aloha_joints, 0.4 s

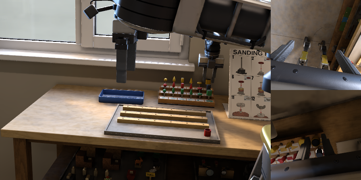R joints 41 94 -93 45 -53 49 -151, 158 -794 96, 1 -20 -98, -100 -4 0, 29. L joints 101 27 -86 104 -79 96 -102, 399 64 314, 0 0 -100, 0 -100 0, 110. Torso joints 461. Base. Camera 259 846 502, 14 -95 -28, -99 -16 4
[1.758, 0.471, -1.498, 1.812, -1.370, 1.682, -1.783, 1.00, 0.722, 1.643, -1.617, 0.781, -0.926, 0.856, -2.627, 0.26, 0.461, 0.000, 0.000, 0.000]

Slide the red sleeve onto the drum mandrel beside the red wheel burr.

[1.758, 0.471, -1.498, 1.813, -1.370, 1.682, -1.783, 1.00, 0.728, 1.667, -1.593, 0.808, -0.960, 0.870, -2.608, 0.26, 0.461, 0.000, 0.000, 0.000]
